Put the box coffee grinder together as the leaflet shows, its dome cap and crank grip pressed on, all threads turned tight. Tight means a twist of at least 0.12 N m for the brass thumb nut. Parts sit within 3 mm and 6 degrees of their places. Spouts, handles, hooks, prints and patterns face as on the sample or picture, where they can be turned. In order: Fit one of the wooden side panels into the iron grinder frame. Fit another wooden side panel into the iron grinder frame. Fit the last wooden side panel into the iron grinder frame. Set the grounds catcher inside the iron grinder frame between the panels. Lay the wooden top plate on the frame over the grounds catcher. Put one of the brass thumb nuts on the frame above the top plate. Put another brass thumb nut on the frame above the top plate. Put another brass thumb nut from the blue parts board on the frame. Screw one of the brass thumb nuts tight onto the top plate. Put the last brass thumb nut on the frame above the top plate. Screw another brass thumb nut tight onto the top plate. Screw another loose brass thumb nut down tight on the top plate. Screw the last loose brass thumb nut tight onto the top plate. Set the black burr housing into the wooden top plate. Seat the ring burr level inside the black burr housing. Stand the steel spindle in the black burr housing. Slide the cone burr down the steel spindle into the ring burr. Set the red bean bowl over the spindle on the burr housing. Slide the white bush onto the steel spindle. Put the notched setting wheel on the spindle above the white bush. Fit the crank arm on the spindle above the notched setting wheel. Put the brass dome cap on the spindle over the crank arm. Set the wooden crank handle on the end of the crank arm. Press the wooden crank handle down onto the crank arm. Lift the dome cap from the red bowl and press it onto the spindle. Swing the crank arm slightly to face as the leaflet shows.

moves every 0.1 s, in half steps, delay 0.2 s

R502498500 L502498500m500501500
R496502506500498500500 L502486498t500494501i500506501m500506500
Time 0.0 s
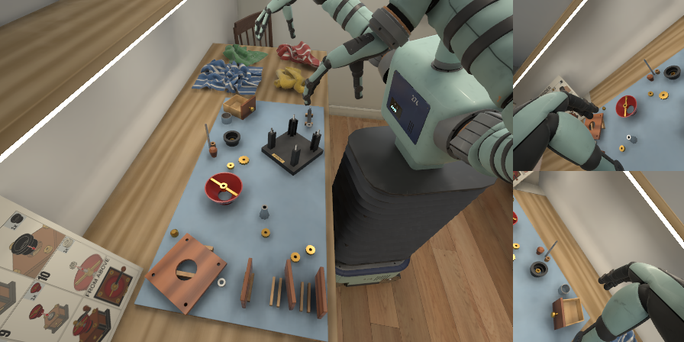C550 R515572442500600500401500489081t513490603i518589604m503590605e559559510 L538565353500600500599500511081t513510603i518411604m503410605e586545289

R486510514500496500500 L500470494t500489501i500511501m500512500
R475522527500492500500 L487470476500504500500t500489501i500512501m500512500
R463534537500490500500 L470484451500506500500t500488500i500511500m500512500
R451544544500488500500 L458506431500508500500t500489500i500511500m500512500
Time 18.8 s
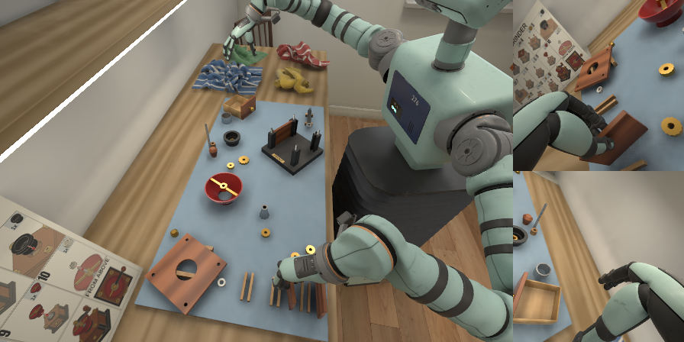C550 R487598468500600500406500465081t513490603i518589604m503590605e563581520 L520631290500600500600500507006t513470605i518452606m503451606e610611269

Lt502481493i499509496m501503497
Lt502482493i499510496m501505497
Lm500506497
Li499511495
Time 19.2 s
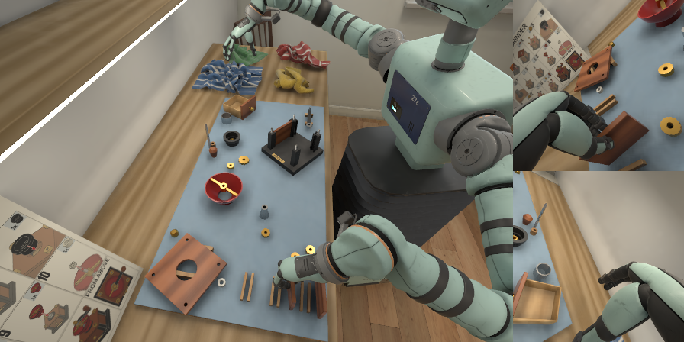C550 R487598468500600500406500465081t513490603i518589604m503590605e563581520 L520631290500600500600500507003t512469605i518454605m504452605e610610269

L502494500
L502478500
L504458504500502500500
L507440520500512500500
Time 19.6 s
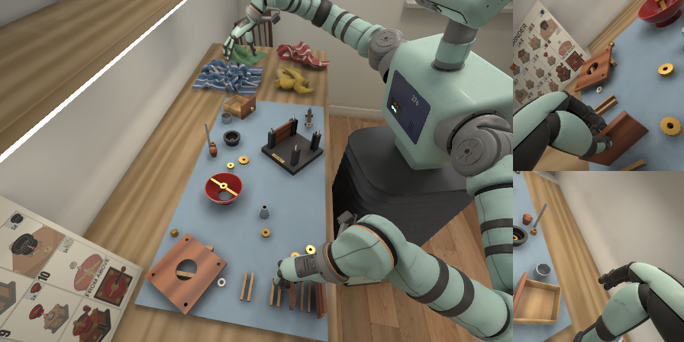C550 R487598468500600500406500465081t513490603i518589604m503590605e563581520 L520631290500600500600500507003t512468604i518454605m503452605e610610269

L509430538500522500500e476468499
L510438552500530500500
L512452560500536500500
L512462562500538500500
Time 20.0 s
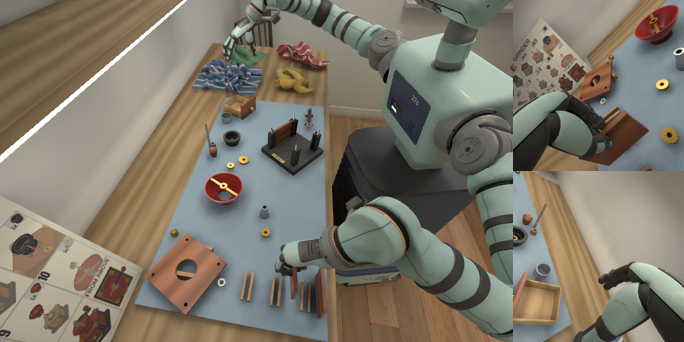C550 R487598468500600500406500465081t513490603i518589604m503590605e563581520 L521622293500600500600500500003t512468604i518454605m503452605e608603268

L512468562502538500500
L512472562502538500500
L514474562502538500500e462504511
L514476564502538498500
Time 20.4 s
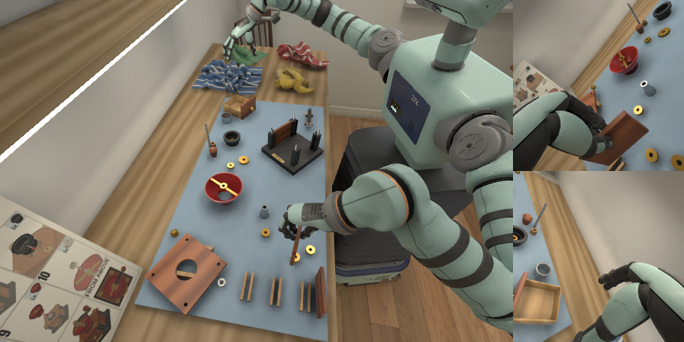C550 R487598468500600500406500465081t513490603i518589604m503590605e563581520 L523611308500600499595500470003t512468604i518454605m503452605e603600269

L512478564502538500500
L512480562502538500500
L512482562502538500500
L512482562500538500500
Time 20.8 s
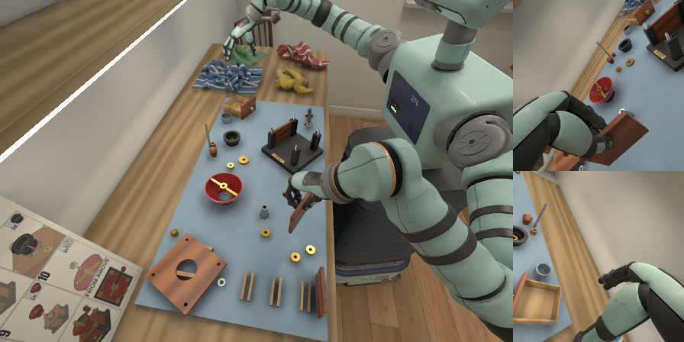C550 R487598468500600500406500465081t513490603i518589604m503590605e563581520 L525606322500600500583500444003t512468604i518454605m503452605e595599271

L512484562500538500500e449506526
L512484560502536500500e449508528
L512484560502536498500e449504530
L512484562502538500500
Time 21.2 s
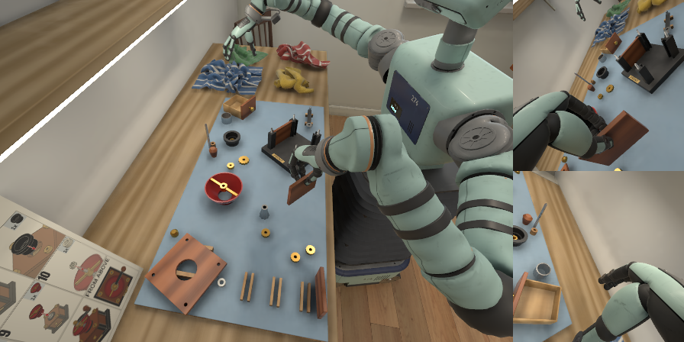C550 R487598468500600500406500465081t513490603i518589604m503590605e563581520 L528603336500600499563500422003t512468604i518454605m503452605e586599275

L514486562502538500500
L514488562502536500500
L512486560502536500500
L512488560502538500500
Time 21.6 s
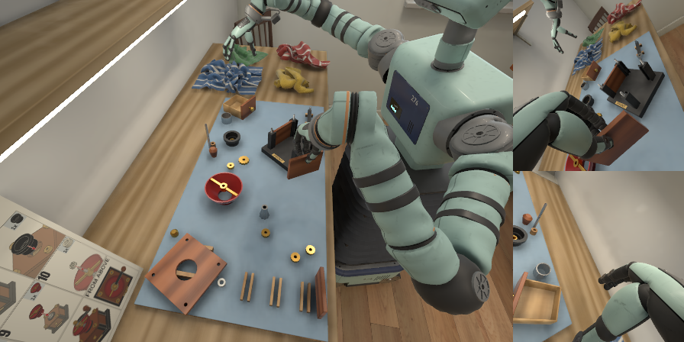C550 R487598468500600500406500465081t513490603i518589604m503590605e563581520 L530601347501600500542500409003t512468604i518454605m503452605e575599282

L512490562500538500500e450504550
L512490562502538500500
L514490560502538500500
L514492560502536500500
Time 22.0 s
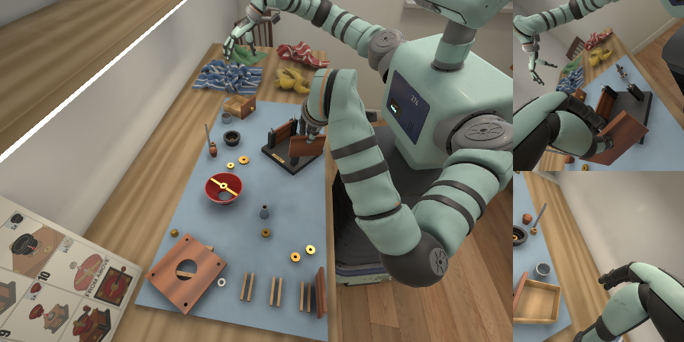C550 R487598468500600500406500465081t513490603i518589604m503590605e563581520 L532599363501600500511500401003t512468604i518454605m503452605e564598291

L514494560502536500500
L514494560502538500500
L512496560502538500500e466502567
L512500562502536500500e468504569
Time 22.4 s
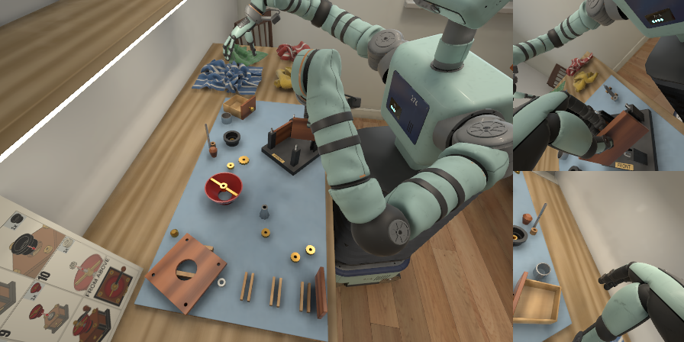C550 R487598468500600500406500465081t513490603i518589604m503590605e563581520 L535597377502600501482501402003t512468604i518454605m503452605e555597303

L512504560502536500500e472502567
L514510558502536500500e476504567
L514514558502536502500e482506569
L512526556502534502500
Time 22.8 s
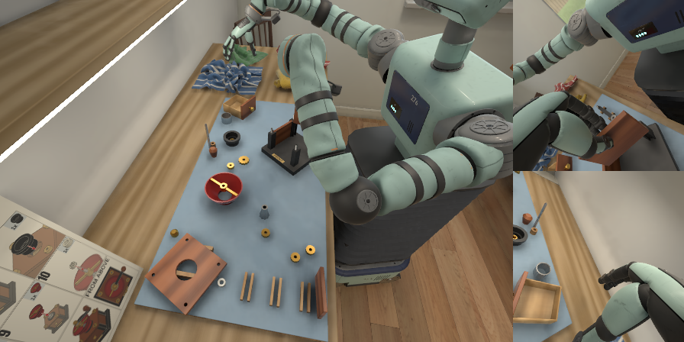C550 R487599468500600500406500465081t513490603i518589604m503590605e563581520 L537598390503600501454502411003t512468604i518454605m503452605e548597318

L512538548500530500500
L509540530500520500500
L504534512502508502500
L502518500502502502500
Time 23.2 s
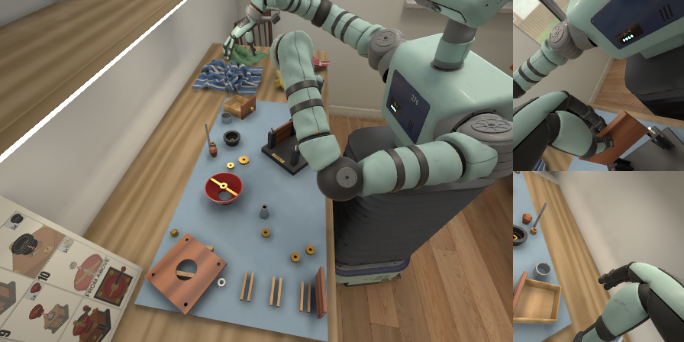C550 R487598468500600500406499465081t513490603i518589604m503590605e563581520 L540604403503600500433502426003t512468604i518454605m503452605e545599332

hold
hold
hold
L504500500
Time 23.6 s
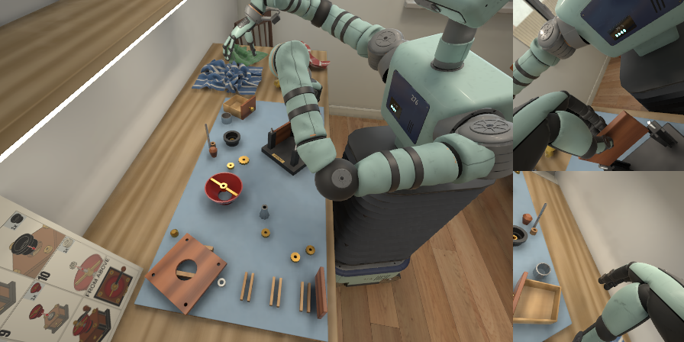C550 R487598468500600500406500465081t513490603i518589604m503590605e563581520 L540609405502600501430502429003t512468604i518454605m503452605e546603333

L502504498
L502504498500502502500
L504504498t503483494i499511496
L504504498500500500500
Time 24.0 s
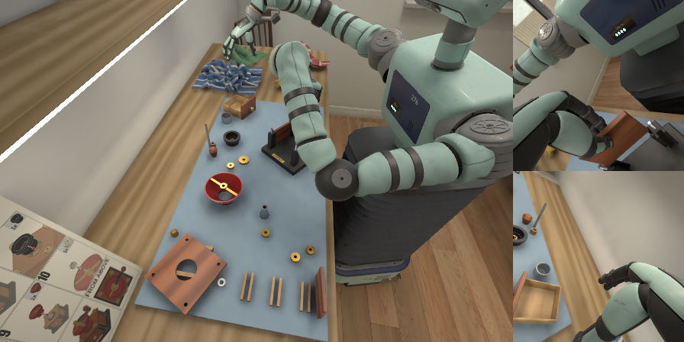C550 R487599468500600500406499465081t513490603i518589604m503590605e563581520 L540610405502600501430502429003t512468604i518454605m503452605e546604333

L502504498
hold
hold
hold
